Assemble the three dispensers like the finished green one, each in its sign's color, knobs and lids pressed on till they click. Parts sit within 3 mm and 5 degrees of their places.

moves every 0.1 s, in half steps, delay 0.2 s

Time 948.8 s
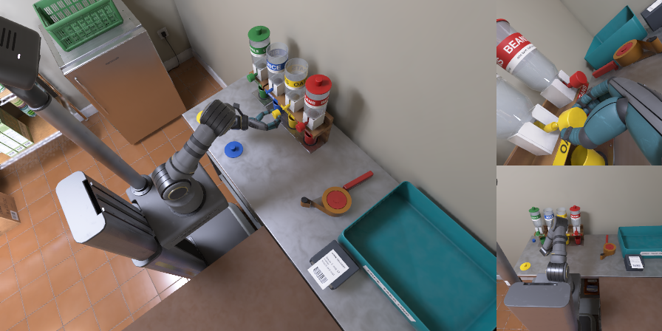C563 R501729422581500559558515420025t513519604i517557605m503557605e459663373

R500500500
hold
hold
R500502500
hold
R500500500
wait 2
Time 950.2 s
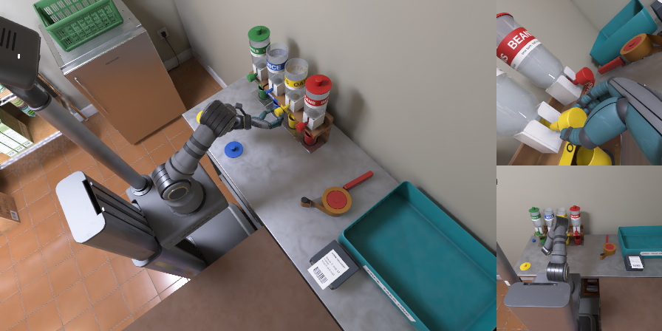C563 R504728424577499564563515424025t512519604i517557605m503557605e459662372

R520500513
R520500513
R518498512
R521498512
hold
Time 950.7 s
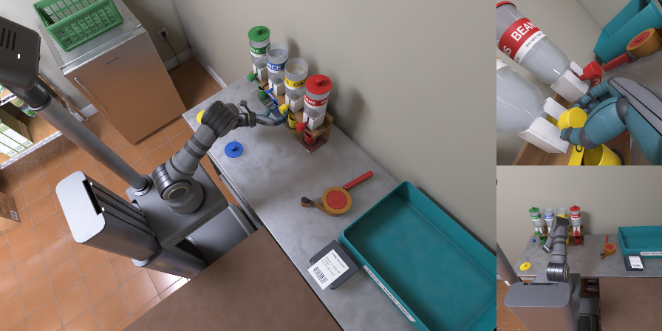C563 R508728427577499564564514424025t512519604i517557605m503557605e460664373

R515500510
R504500505
R495500497
R487500491e504496493
R483500486
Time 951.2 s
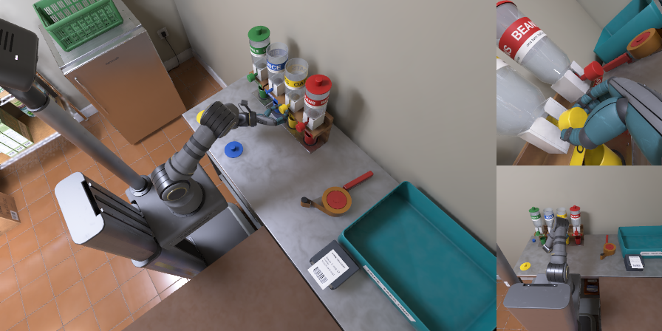C563 R509728427577499564563514424025t512518604i517556605m503556604e460664373

R486500488
hold
hold
R503498499
R507498504
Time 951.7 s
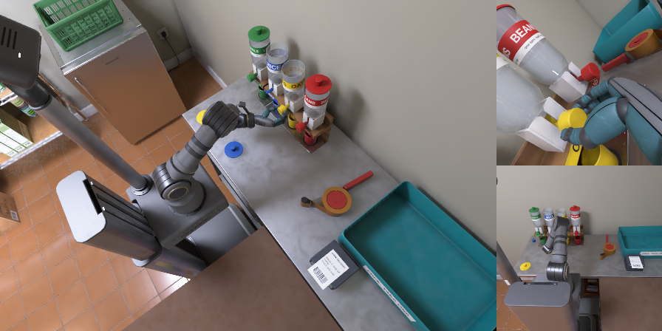C563 R507728426576499564564515424025t512519604i517557605m503557605e460663372

R507498504
Rt503524492i500483494m501492497
R503500499t501509498i500494498m500497499
Rt500499500i500501500m500501500
Rt500499500m500502500
Rt500499500i500502500m500502500
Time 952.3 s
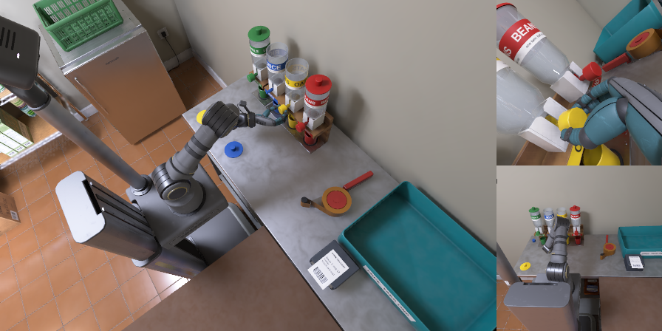C563 R508728427577499564564515424026t512518604i517557605m503557605e460664372

Rt500499500i500502500m500503500
Rt500495500i500506500m500505500
Rt501493500i500509500m500507500
Rt501496500i501506500m501505500
hold
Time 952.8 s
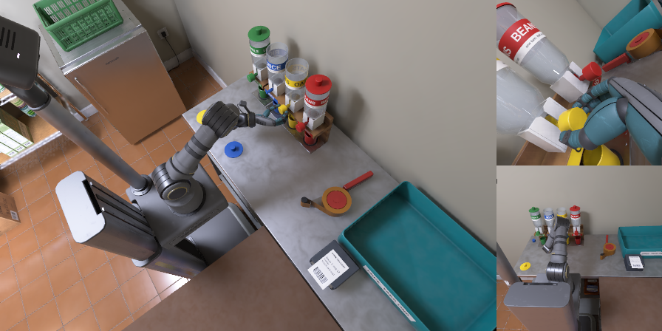C563 R508728427577499564564515424033t512515605i517561605m503561605e460664372

R498500499t500502500i501499500m501500500
R482500490499498502500m500499500
R465502485495496502500t500502500
R449506485489490503500i500499500
R437510495482486504500t500501500
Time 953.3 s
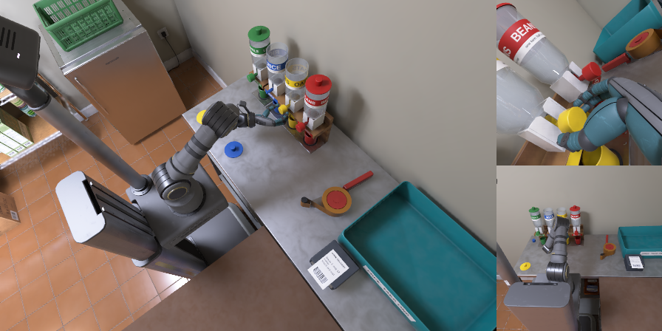C563 R507728426576499564564515424041t513512605i518566605m504566605e460663372

R425516507474478506500
R416520515466472508500
R408524522460468510500
R401524526456466510500
R397526530455464512500
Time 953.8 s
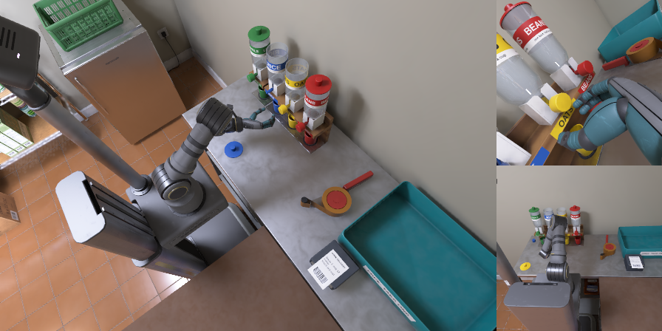C563 R491731426567513573573505432039t513513605i518565605m503565605e456660373

R396526532453462511500
R396528532453462511500
R396528532453462511500
R396528532454462513500e477490508
R396526532454462513500e480492507
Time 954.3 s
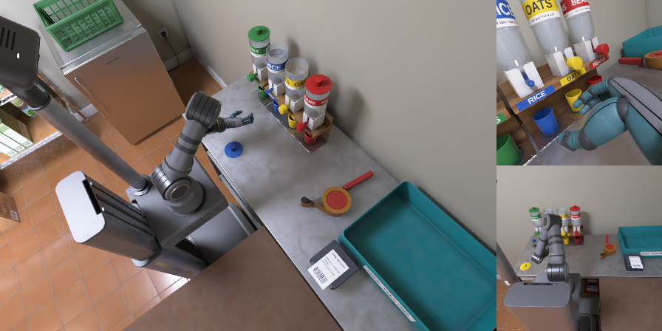C563 R467739433542546578590491456039t513513605i518565605m503565605e449655376

R395526533452462512500e481496510
R395528533453462511500
R394528535453462511500
R396528536454462513500
R396528536454462513500
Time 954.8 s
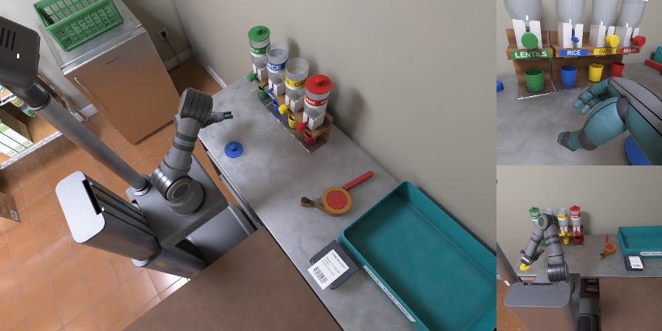C563 R441746440515576563599489489039t513513605i518565605m503565605e443654379

R402528533457464513500
R431518521470474509500
hold
R495500502
R503498499500500500500
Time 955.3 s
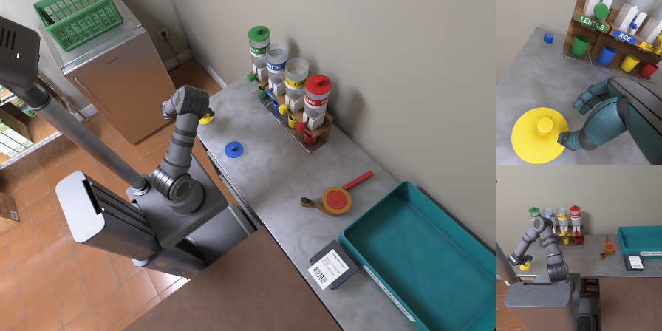C563 R417753447494593535598499518039t513513605i518565605m503565605e439658385

hold
R502502501
R499520513
R498538529
R497548535e498550538
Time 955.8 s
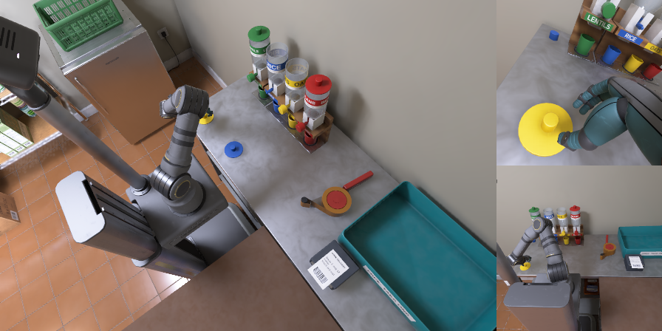C563 R416754448493594533598500520039t513513605i518565605m503565605e439658386

R496544532
R498528520
hold
hold
Rt500503500i500497500m500498500
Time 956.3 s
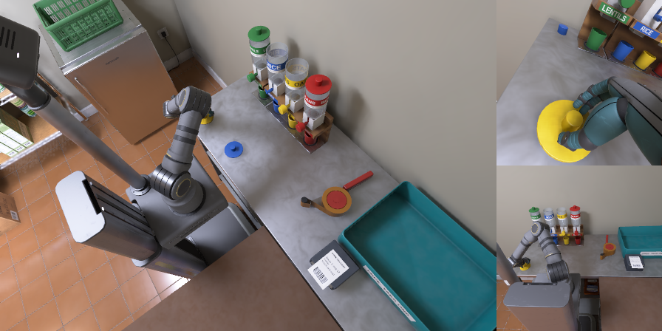C563 R415763454493594533598500520039t513513605i518565605m503565605e438667393

Rt500505500i500495500m500495500
Rt500505500i500495500
Rt500505500i500495500m500495500
Rt500505500i500495500m500495500
Rt500505500i500495500m500495500
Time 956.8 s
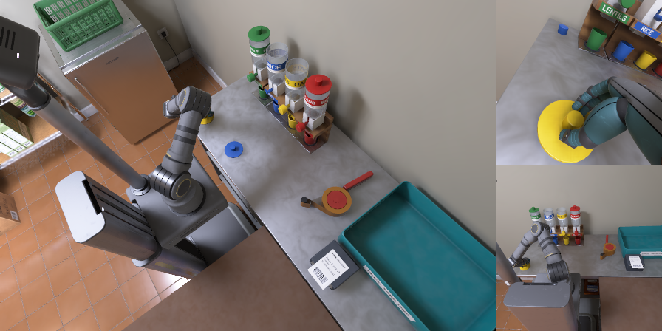C563 R415763454493594534598500520030t513518605i518560605m503561605e438668393

Rt500505500i500495500m500495500
Rt500505500i500495500m500495500
Rt500500499i500495500m500495500
Rt500505498i500497499m500499499
Rt501516495i499491497m500497498
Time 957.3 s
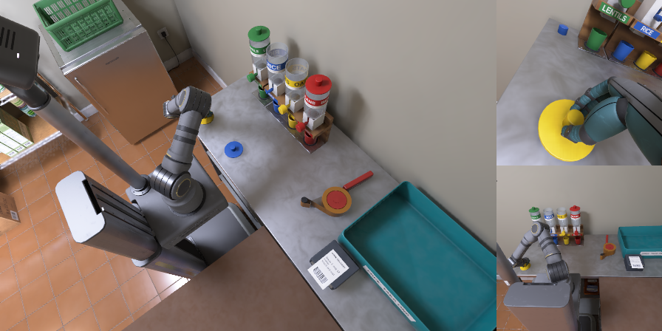C563 R415763454493594534598500520019t513522605i518554606m503554605e438668393

Rt503527490i499486494m500495497
R504494497t503527490i499484494m500492497
R512466495i499483493m501491497
R523432492
R546408487500498500500
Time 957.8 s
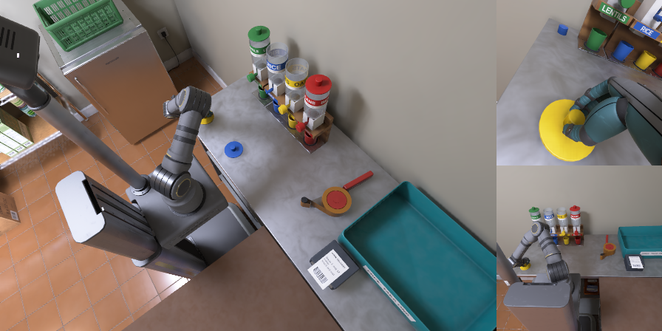C563 R416762454493594533598500520016t513525604i518553605m503554605e438667393

R565402481
R579402477e523426408
R580402475500498500500e515432403
R580402475498496499500
R581402476
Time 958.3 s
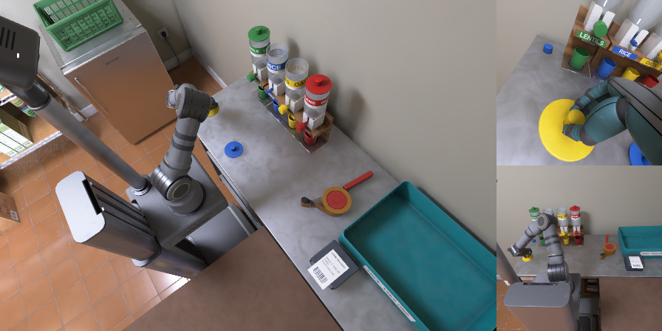C563 R428742451493594534598500521016t513525604i518553605m504554605e443653378

R581402476
R581402476500498500500e469454407
R581402476e469464415
R582402475501498498500e481478423
R582402475501498498500
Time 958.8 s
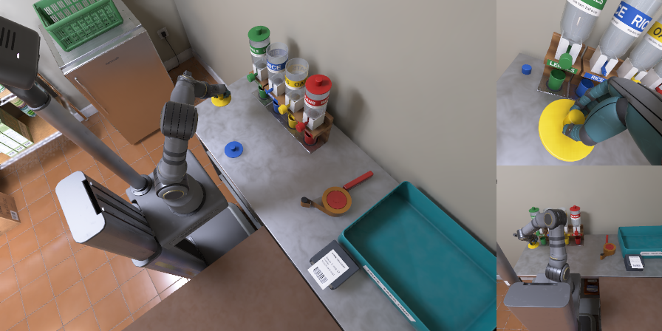C563 R446719445492594533597500523016t513525604i518553605m504554605e440639356

R584402476500498500500
R584402476500498500500
R584402476500498500500
R584404476500498500500
R588406478500498500500
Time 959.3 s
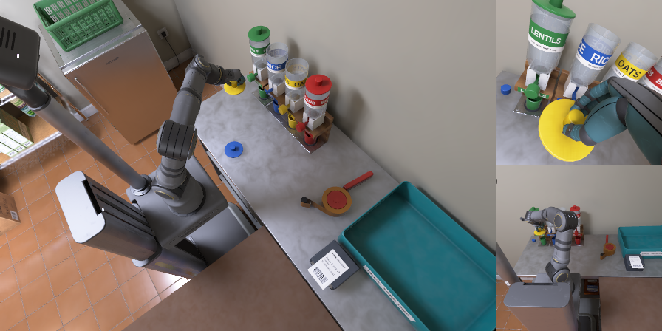C563 R465696440492594533597500525016t513525604i518553605m504554605e441638340

R595414481500498500500
R602424485500496500500
R608438491
R617450496
R623466501501498498500
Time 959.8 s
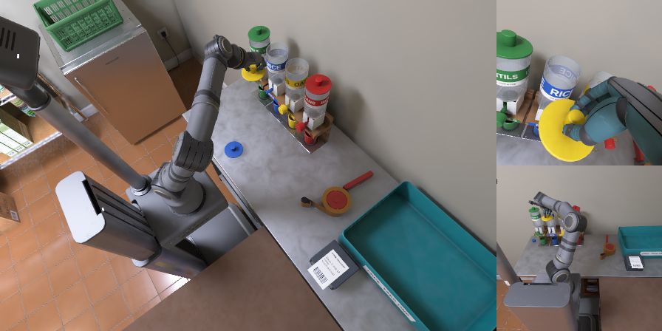C563 R486676436490594533596501527016t513525604i518553605m504554605e450643334

R628480504
R629490507501498498500
R621494508501498498500
R583498507
hold
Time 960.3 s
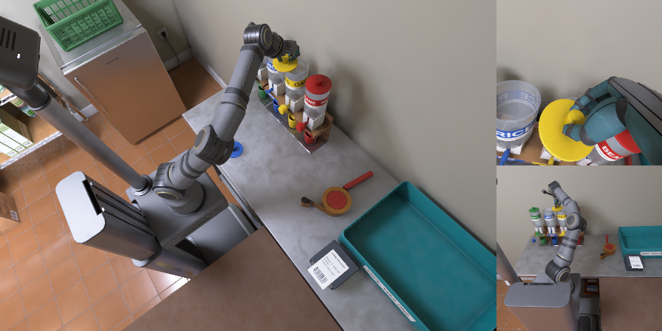C563 R514670436489594533596501529016t513525604i518553605m504554605e460651343

hold
hold
R500498500500500500500
hold
hold
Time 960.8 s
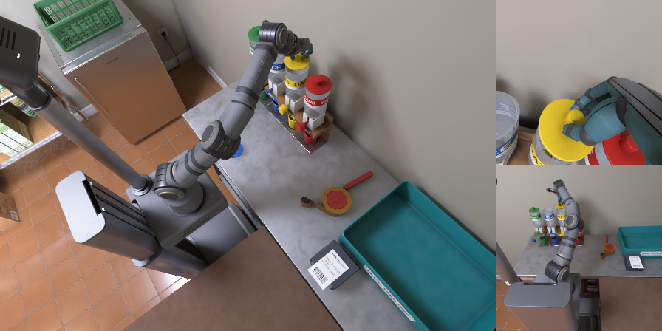C563 R522670437490594533596500530016t513525604i518553605m504554605e464655349

R498508499497500496500
R496520498495500493500
R496524498494500494500
R498520499
R500516500
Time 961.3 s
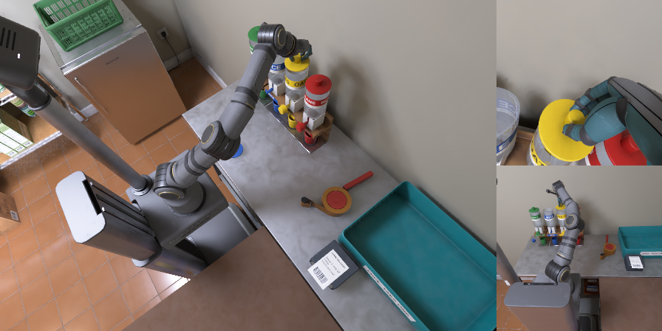C563 R521672437492595531595498530016t513525604i518553605m504554605e463655348

R502514501
R501518498
R501522498
R501526498t504525490m500490495
R501532498
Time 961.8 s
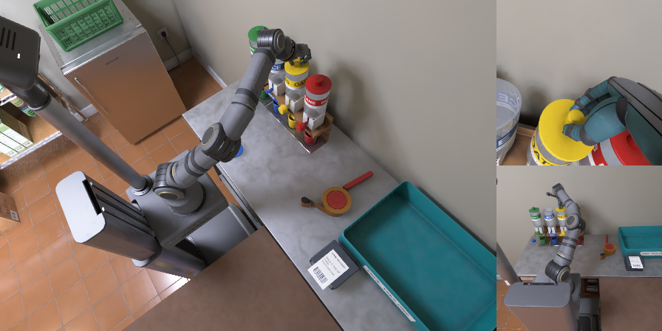C563 R521676437493595530595498530016t513525604i518553605m504554605e464655347

R502536501t502525490m500492497
R502538501
R504538502
hold
hold
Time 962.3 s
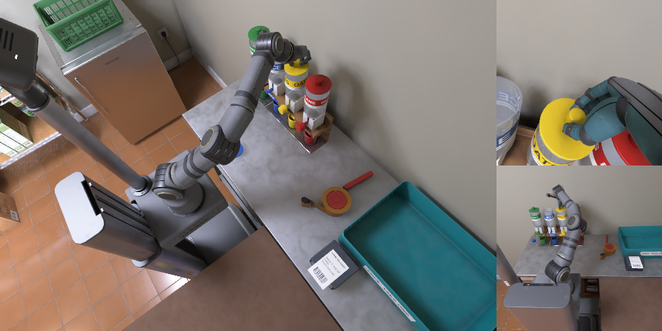C563 R521677437494595531595496530015t514526604i518553605m504554603e464655345

hold
R504528500
R504516500
R504508502
R502502501
R503500499
hold
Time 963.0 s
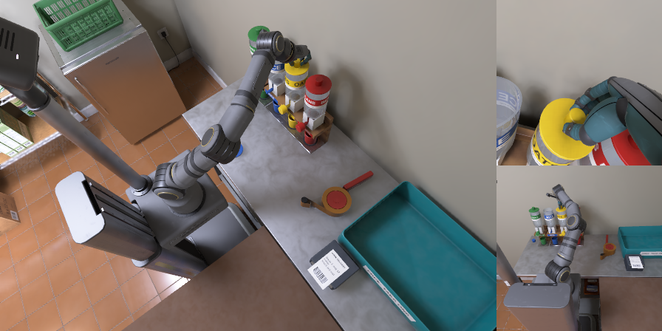C563 R521677437494595530595497530015t514526604i518554605m504555604e464655346

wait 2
R500500500
Rt502519494i499487496m500493498
R500498500t501507498i500495499m500498499
Rt500499500i500501500m500501500
R501500498i500501500m500501500
Rt500499500i500502500m500502500
Rt500498500i500502500m500502500
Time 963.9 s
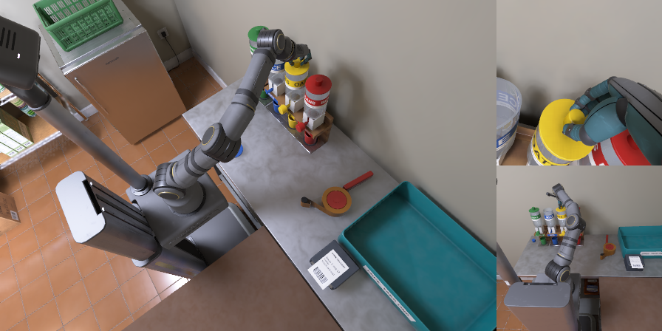C563 R521676437493595530595498530019t513524604i518555606m503556605e464655347

Rt500494500i500505500m500506500
Rt500492500i500507500m500506500
Rt500494500i499505500
hold
R501496498
R502476492
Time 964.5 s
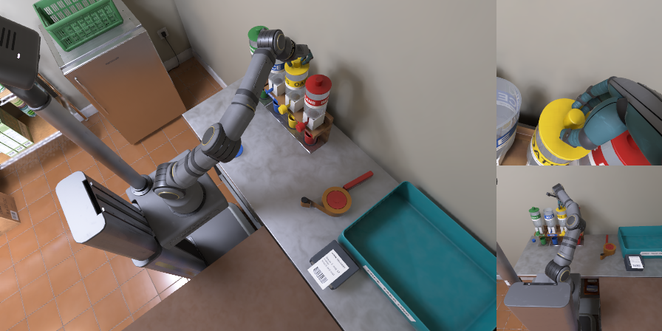C563 R521676437493595530595498530033t513517604i518562606m503562605e464655347

R505450487
R505422487
R502412492
R499436497
hold
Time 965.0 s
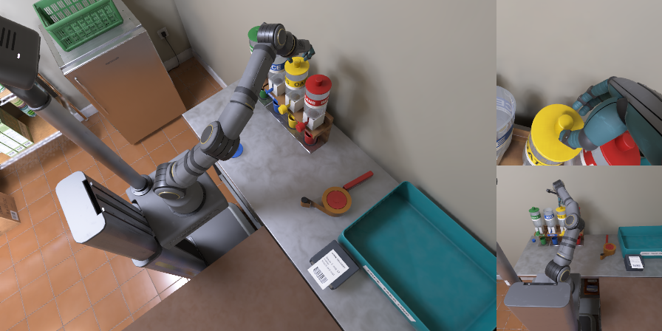C563 R522669435493595530595498530034t513516604i517563606m503563605e463654349

hold
R501498498
hold
hold
B500506500
B500517500
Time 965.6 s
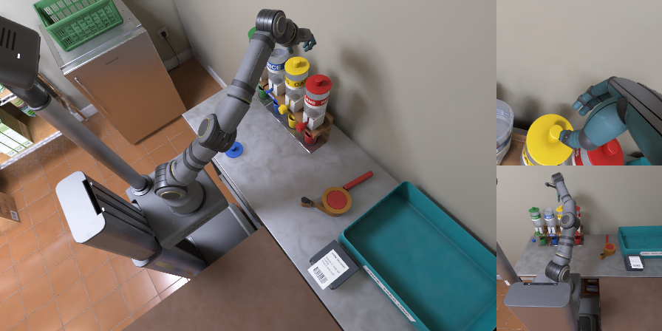C563 R522660435493595530595498530034t513516604i517563606m503563605e461654354

B500530500
B500541500
B500551500
B500558500
B501563500
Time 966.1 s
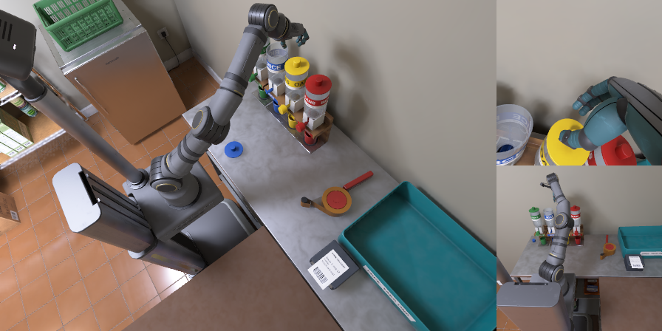C563 R515660444493595530595498530034t513516604i517563606m503563605e454654363

B501565501
B500565501
B500562500
B500557500
R504500497 B500550500
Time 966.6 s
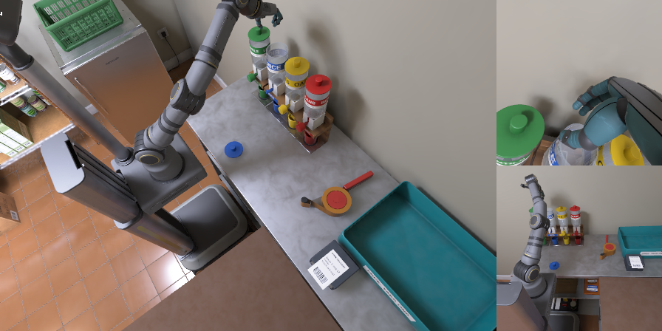C563 R496661472493595530595498530034t513516604i517563606m503563605e435654390

B500541500
B500530500
B500518500
hold
hold
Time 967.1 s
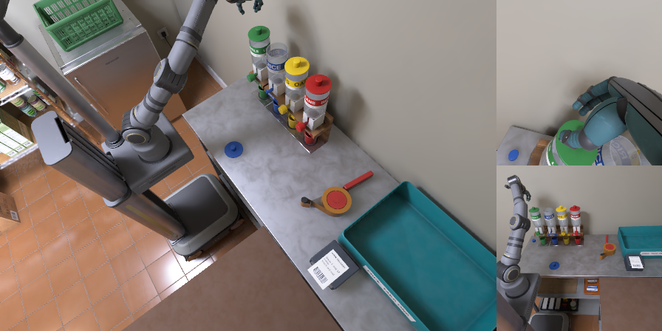C563 R481661492493595529595498530034t513516604i517563606m503563605e420654410

hold
hold
hold
hold
hold
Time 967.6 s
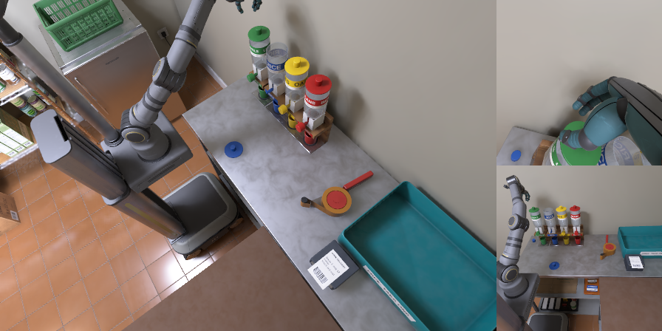C563 R480661493493595530595498530034t513516604i517563606m503563605e419654411

R499540522488504498500t500496500i500504499m501504500
R498580545473510494500t500493500i500507499m501507500
R496610562464512494500i500506500
R497614560467512493500
R496618548473510494500
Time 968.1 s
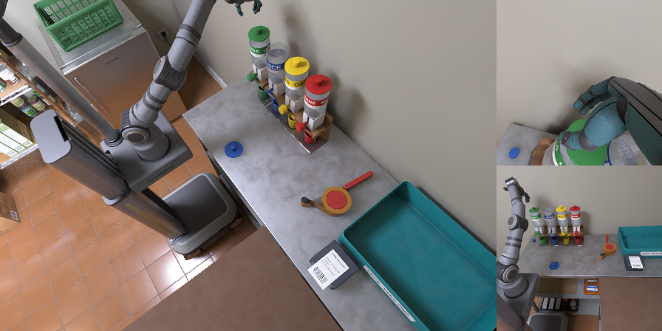C563 R480667496494597523596499528040t513513604i517566605m504566605e419656416

R498622540480508496500
R500624530484504496500
R499626522490502497500
R499626513
R500626509
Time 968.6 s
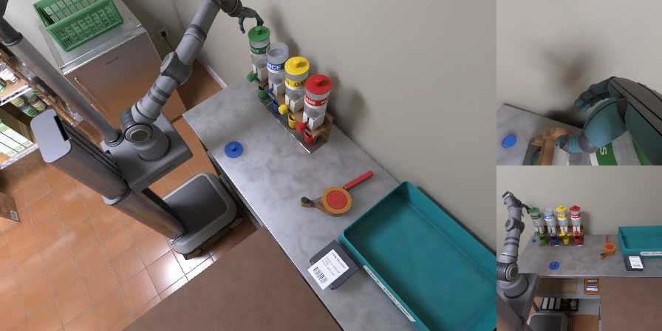C563 R479695507499600502598500521048t513509604i517569605m504570605e420665429

R500626509500500500500
R501626507
R501626507
R501626507
R500626509
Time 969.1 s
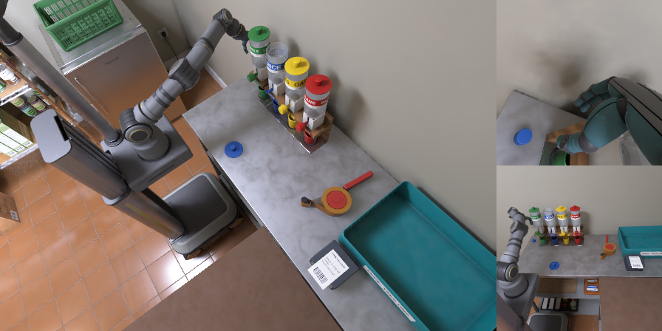C563 R479725510500600500598500520048t513509604i517569605m504570605e424673429

R498620508
R500582504
R499536502500500500500
R500506500
R501498498
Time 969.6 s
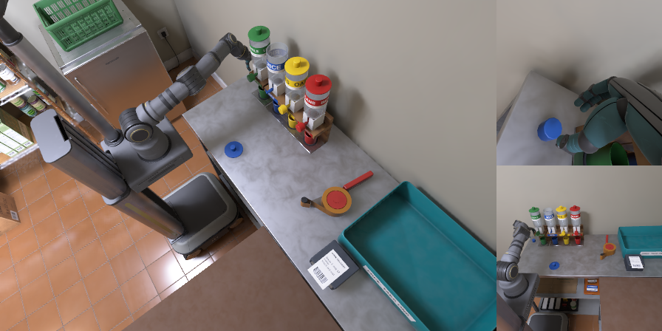C563 R479752511500600500598500520048t513509604i517569605m504570605e426684433

hold
hold
hold
R501498498
R502496496
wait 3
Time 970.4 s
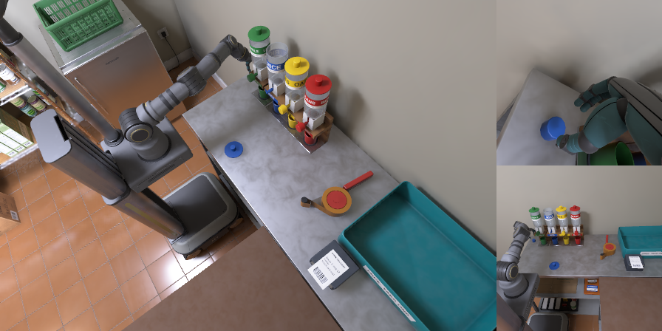C563 R479753511500600500598500520048t513509604i517569605m504570605e426685433

R499528502
R499554502
R499570502
R500560500502502501500t500504500i500497500m500497500
R498538499t500506500i500495500m500495500
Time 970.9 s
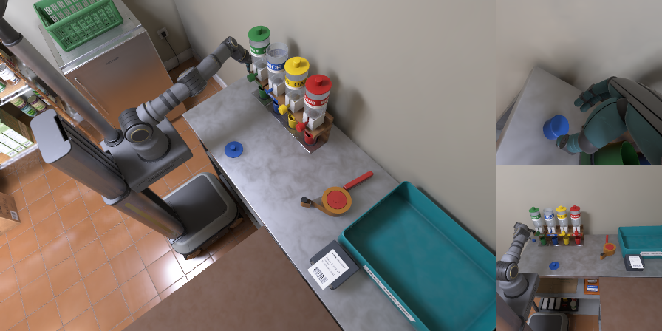C563 R479757511500600500598500520048t513509604i517569605m504570605e426687434

hold
R500502500500500500500t500504500i500495500m500495500
R501500498t500504500i500495500m500495500
Ri500495500m500495500
Rt500503500i500495500m500495500
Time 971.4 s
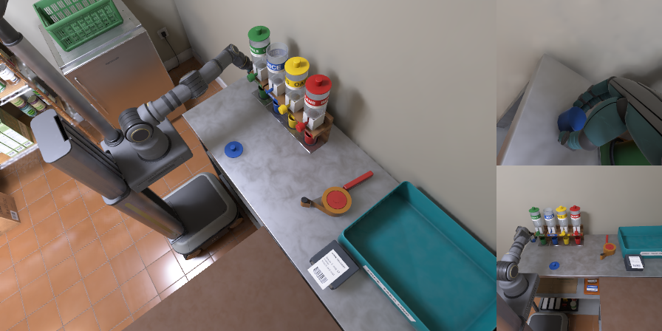C563 R479765512500600500598500519037t513515604i517564605m504565605e426691435

Rt500504500i500495500m500495500
Rt500499500i501500500m500495500
Rt500505499i500496499m500499499
Rt501518496i500488497m500496498
Rt503530491i499481494m500492497
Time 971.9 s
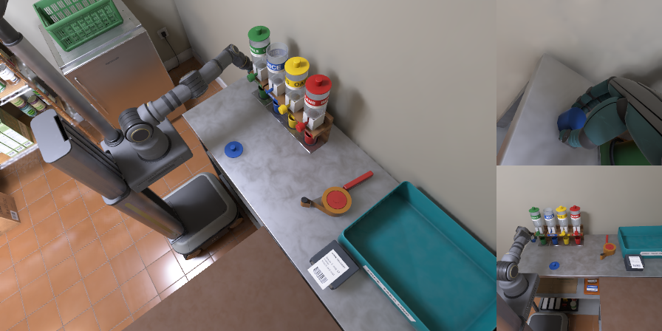C563 R479765511500600500598500520030t513516604i518559606m504558606e426692435

R498494499t503532489i499480493m500490497
R487468491503502499500t503531488i499479492m500489496
R473440478508504498500t502524492i499483494m500491497e517438457
R448424458515508494500t502522493i499484495e518406430
R425426441520512493500t502523493i499483495
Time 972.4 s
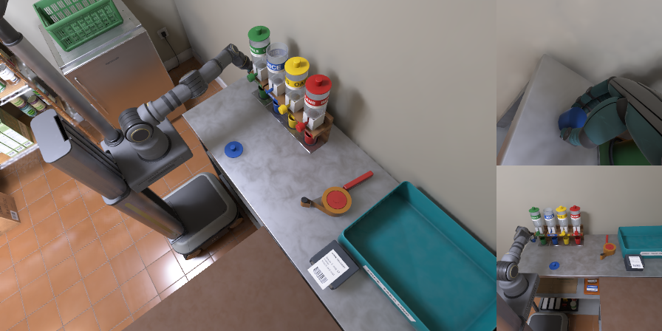C563 R478764511500600501598500519026t513519604i518558605m503558605e426690434

R410430432522514494500t502527491i499481494m501490497
R407432428523516495500t503530489i499480493m501489496
R407434428523516495500t503531488i499479492
R408434427524516493500e459412434
R413434422528518490500e448416433
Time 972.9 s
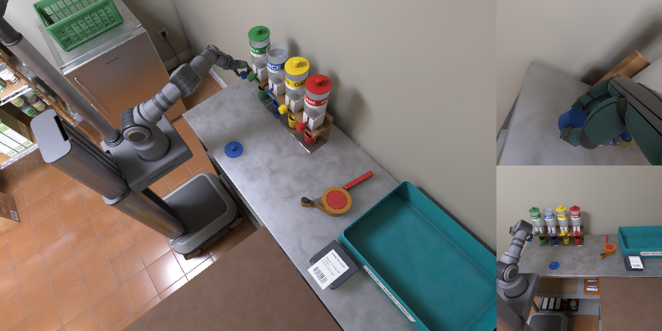C563 R462747500506599516599492510026t513519604i518557605m503558605e426666418

R423436416534522489500e439420432
R450446413539526487500e437432436
R479458413547530485500e445450442
R512472420550534484500e467474452
R535482428553534483500e493496462
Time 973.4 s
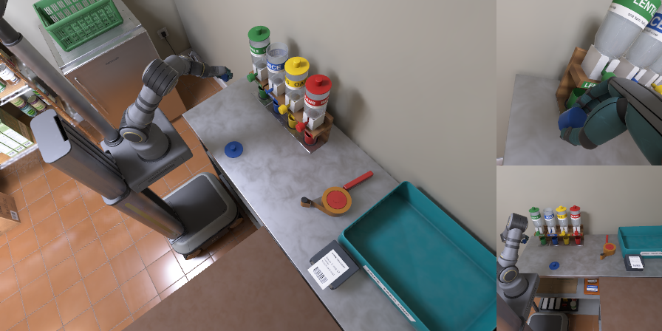C563 R444732482518591538598484491026t513519604i518557605m504558605e414647402

R554492436553534483500e520516468
R565498440553532483500t502528490i499481493m500490497e538532473
R571502441553534483500t502524493i499484495m500492498e550544475
R575504443554534482500t501522493i499485495
R577506444554534482500t502524493i499484495m501491497
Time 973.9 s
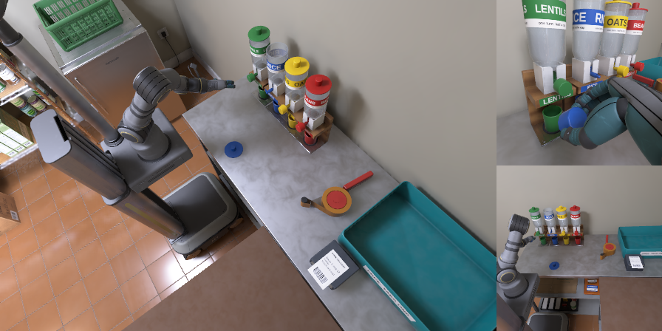C563 R453728466542565563589482459026t513519604i518557605m503558605e413647393

R576508446554532482500t502527491i499482494
R576508446554532482500t502526491i499483494
R576506446553534483500t502523493i500485495m500492497
R577506447553534483500
R574506449550532484500e532566479
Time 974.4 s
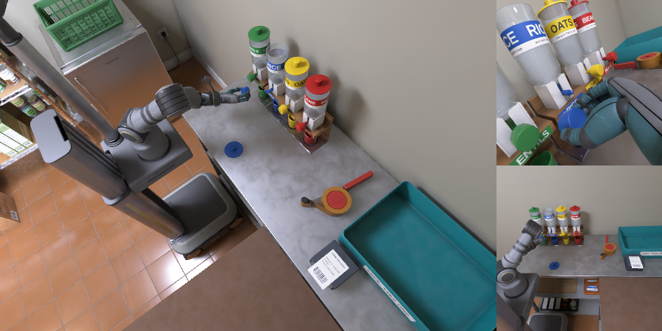C563 R471728454567529569573494432026t513519604i517557605m504558605e425659388

R549506465534522489500
R523502483
hold
hold
R499500502500500500500
